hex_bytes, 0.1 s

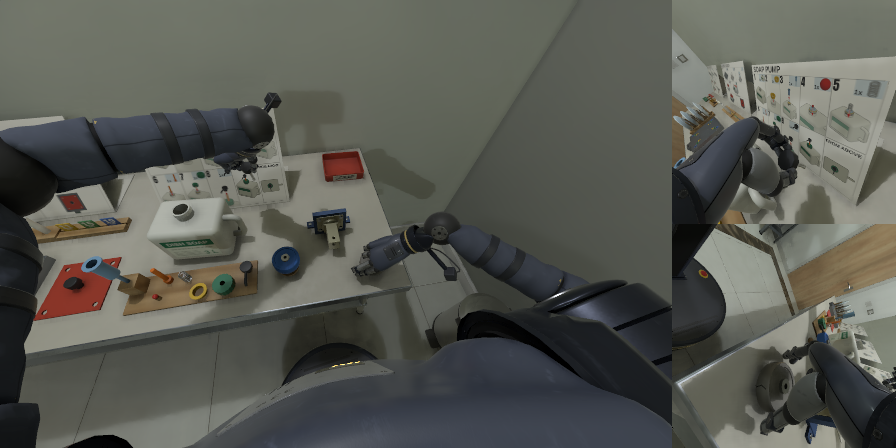R 107 590 279, -21 91 36, -87 0 -50, 96, tips 15 -8 124, 24 103 125, 6 102 125, -10 40 66, -21 39 60. L -246 414 480, -1 97 24, 93 10 -34, 24, tips 15 -27 124, 24 -66 125, 6 -65 125, -10 -43 56, -22 -41 51. Base. Head -16 55. Camera 1416, 0 82 57, 100 0 0

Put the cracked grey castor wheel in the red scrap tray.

80080080080080080004E8008287FD8008008008007D8800800800800800800800800800800800800800E8C800800800800800800800800800800800800800800800800800800800800
